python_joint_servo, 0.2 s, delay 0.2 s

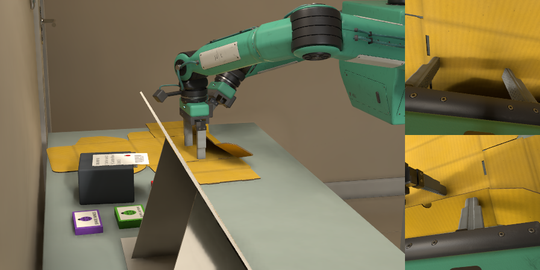R joints 65 36 -70 122 40 -88 80, 580 -85 43, 60 14 -79, 1 -99 -17, 0. L joints 103 17 -114 84 106 -72 63, 627 45 15, -2 0 -100, 2 -100 0, 109. Torso joints 495. Base. Camera 1025 1624 495, -25 -93 -26, -97 26 0
right.servo_j([1.142, 0.620, -1.228, 2.122, 0.705, -1.533, 1.392])
right.gripper.move(0.000)
left.servo_j([1.791, 0.298, -1.982, 1.471, 1.844, -1.264, 1.106])
left.gripper.move(0.109)
torso.move(0.495)
base.move(0.000, 0.000, 0.000)

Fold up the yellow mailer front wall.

right.servo_j([1.128, 0.617, -1.240, 2.096, 0.719, -1.524, 1.384])
left.servo_j([1.769, 0.295, -1.987, 1.459, 1.852, -1.266, 1.081])
left.gripper.move(0.110)
torso.move(0.492)
